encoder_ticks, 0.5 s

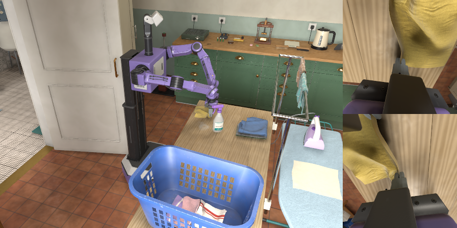R joints 93 5 59 64 -53 -74 -16, 567 -15 836, 2 0 -100, 100 2 2, 2. L joints 106 17 40 84 -50 -56 -30, 543 129 824, 2 0 -100, -100 9 -2, 2. Torso joints 771. Base. Camera 936 -1914 2032, -29 80 -53, 94 34 -1
3103,2104,2717,2776,1444,1205,1867,2,3255,2236,2498,2999,1485,1411,1710,2,771,0,0,2048

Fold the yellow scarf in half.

3242,2173,2696,3009,1380,1256,1974,1,3408,2243,2435,3193,1392,1507,1899,0,771,0,0,2048
